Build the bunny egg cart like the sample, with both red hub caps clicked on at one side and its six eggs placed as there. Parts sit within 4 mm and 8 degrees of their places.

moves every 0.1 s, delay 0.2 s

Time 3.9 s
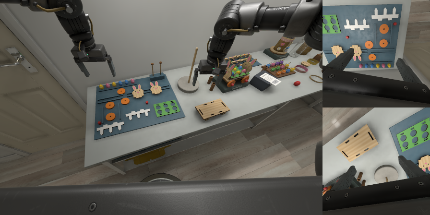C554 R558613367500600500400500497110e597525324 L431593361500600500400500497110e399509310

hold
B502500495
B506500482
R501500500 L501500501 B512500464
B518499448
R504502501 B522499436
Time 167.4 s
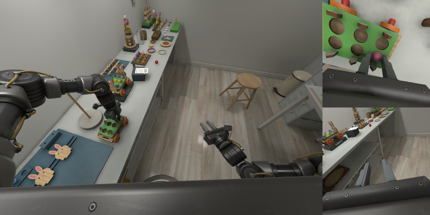C554 R562655334472534590595500530030e638609265 L430673351500600500517500599040e391570317

L499491500
L499475499
L490467493500496500500
L473473479499490500500
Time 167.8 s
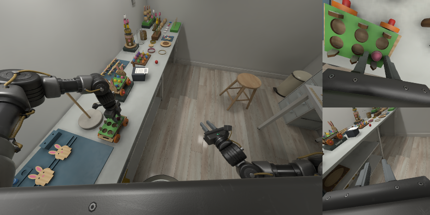C554 R562655334472534590595500530030e638609265 L429669351500600501517500599040e390568316

L456485468499485500500e454487471
L447495462500482500500e449493462
L445500460500481500500e450497457
L445502459499481500500e453497454
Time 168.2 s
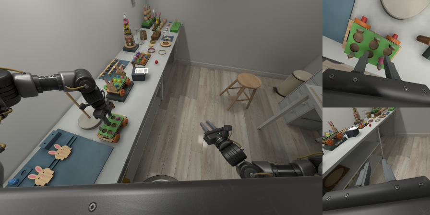C554 R562654334472534590595500530030e638608265 L416661341500600500500500600040e375562307

L445503459499481500500
L446503460500481500500
L445504459500481500500
L445505460500481500500
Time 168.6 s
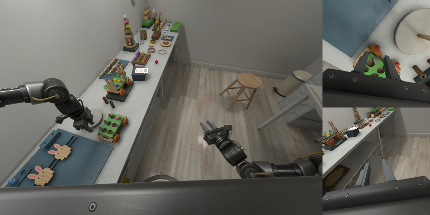C554 R562654334472534590595500530030e638608265 L394662325500600500474500597040e357561288

L445505460500481500500
L445505460500481500500
L445505460500481500500
L445505460500481500500
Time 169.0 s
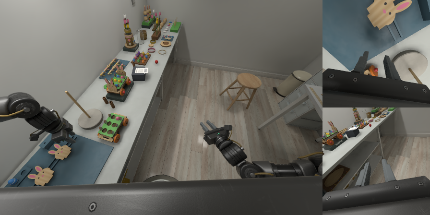C554 R562654334472534590595500530030e638608265 L373664310500600500451500587040e346561266

L445505460500481500500
L445505460500481500500
L445505460499482500500
L445505460500482500500
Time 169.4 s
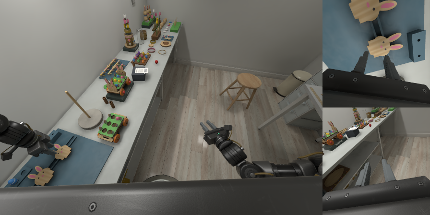C554 R562654334472534590595500530030e638608265 L352666294500600500430500572040e341559246

L446505460500481501500
L446505459500481501500
L446505460500481500500
L446505461500481500500
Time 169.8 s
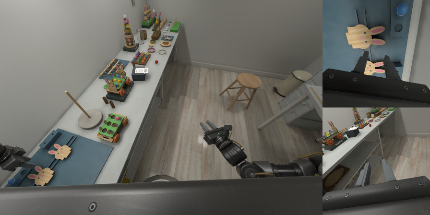C554 R562654334472534590595500530030e638608265 L331668279500600500415500552040e341557234

L453507467500484500500
L466511476500488501500
L480512486500493501500
L492508494
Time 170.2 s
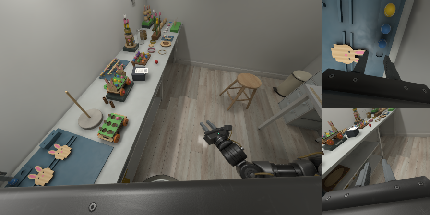C554 R562654334472534590595500530030e638608265 L313670266501600500405500532040e341557231

hold
hold
hold
L500511500
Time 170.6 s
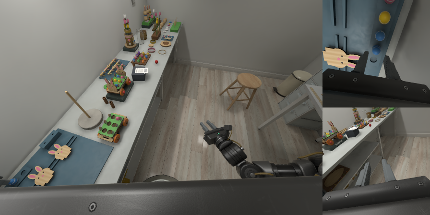C554 R562654334472534590595500530030e638608265 L311672264500600500405500530040e341557232

L499522500
L500527500
L499523501
L500514500
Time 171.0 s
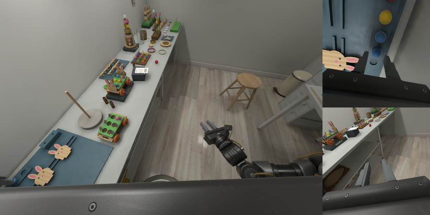C554 R562654334472534590595500530030e638608265 L311679264500600500405500530040e341560237

L500505500
hold
hold
hold
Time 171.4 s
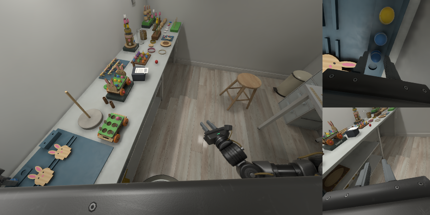C554 R562654334472534590595500530030e638608265 L310683264500600500405500530040e341562240

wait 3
L500500500
hold
hold
L500500500500500500475
hold
hold
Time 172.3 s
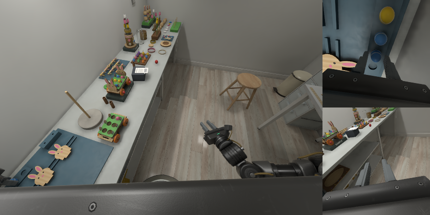C554 R562654334472534590595500530030e638608265 L310683264500600500405500530040e341562240

hold
hold
hold
L503491502500501500500
L509477505500502500500
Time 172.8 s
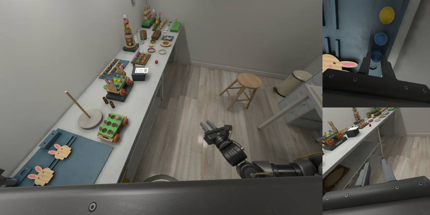C554 R562654334472534590595500530030e638608265 L310683264500600500405500530026e341562240

L522470513500504500500
L540476523500508500500
L554485531500511499500
L559490535500512499500
